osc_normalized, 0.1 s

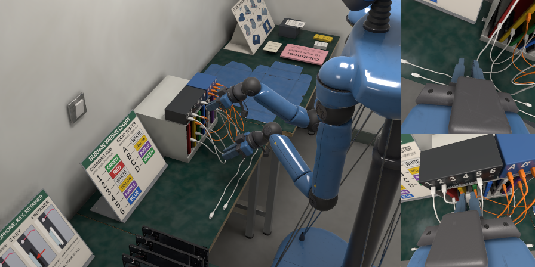R 606 -53 240, 77 0 -64, -1 -100 0, 11. L 475 81 128, 75 15 -64, 20 -98 1, 20. Base. Camera -48 1467 1395, 33 -71 -62, -91 -41 -1

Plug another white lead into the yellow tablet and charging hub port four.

[0.048, 0.003, -0.002, 0.000, 0.000, 0.000, 1.00, 0.000, 0.000, 0.000, 0.000, 0.000, 0.000, 0.56, 0.000, 0.000, 0.000]
